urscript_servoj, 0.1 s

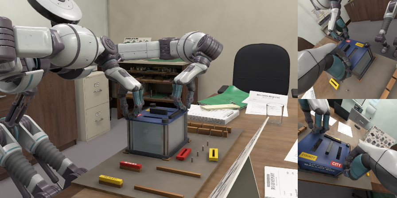R joints 146 49 -102 139 66 -90 105, 586 -113 914, -2 2 -100, 97 -24 -2, 14, tips 20 40 153, 34 74 154, 8 74 153. L joints 130 40 -88 91 126 -78 -68, 727 78 914, 1 -1 -100, 44 90 0, 15, tips 23 -39 153, 34 -74 154, 9 -75 155. Torso joints 276. Base. Camera 1177 -1154 1223, -43 88 -21, 90 44 -1
servoj([2.5496, 0.8466, -1.7812, 2.4283, 1.1486, -1.5770, 1.8375]) # right
rq_move(225) # right
set_thumb([0.020, 0.040, 0.153]) # right
set_index([0.034, 0.074, 0.154]) # right
set_middle([0.008, 0.074, 0.153]) # right
servoj([2.2606, 0.6986, -1.5403, 1.5819, 2.2037, -1.3618, -1.1849]) # left
rq_move(223) # left
set_thumb([0.023, -0.039, 0.153]) # left
set_index([0.034, -0.074, 0.154]) # left
set_middle([0.009, -0.075, 0.155]) # left
set_torso([0.276])
set_base([0.000, 0.000, 0.0000])

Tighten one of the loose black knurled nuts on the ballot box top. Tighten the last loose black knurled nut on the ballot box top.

servoj([2.5645, 0.6927, -1.7925, 2.3487, 1.3163, -1.8271, 2.3066]) # right
rq_move(255) # right
set_thumb([0.023, 0.048, 0.151]) # right
set_index([0.033, 0.070, 0.153]) # right
set_middle([0.008, 0.071, 0.153]) # right
servoj([2.2538, 0.5683, -1.5278, 1.4308, 2.2492, -1.6720, -1.5791]) # left
rq_move(255) # left
set_thumb([0.020, -0.049, 0.150]) # left
set_index([0.033, -0.071, 0.153]) # left
set_middle([0.009, -0.071, 0.153]) # left
set_torso([0.275])
set_base([0.000, 0.000, -0.0002])
